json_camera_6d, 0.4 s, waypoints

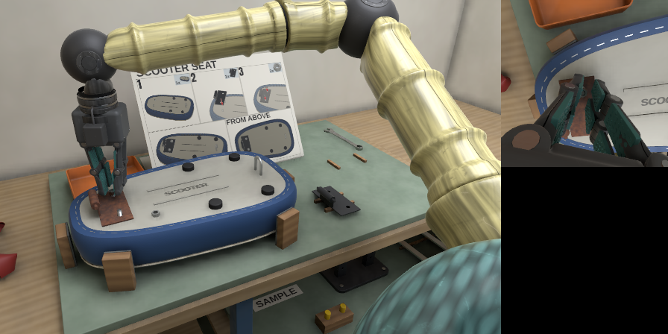R -261 26 746, -1 88 47, 100 0 3, 15. Camera 521, 0 -88 -47
{"arm": {"position": [-0.261, 0.026, 0.746], "rotation": [-0.031, -0.474, 0.880, 0.999, -0.003, 0.033], "gripper": 0.015}}

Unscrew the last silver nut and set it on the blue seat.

{"arm": {"position": [-0.261, 0.025, 0.746], "rotation": [0.737, -0.312, 0.600, 0.676, 0.352, -0.647], "gripper": 0.015}}
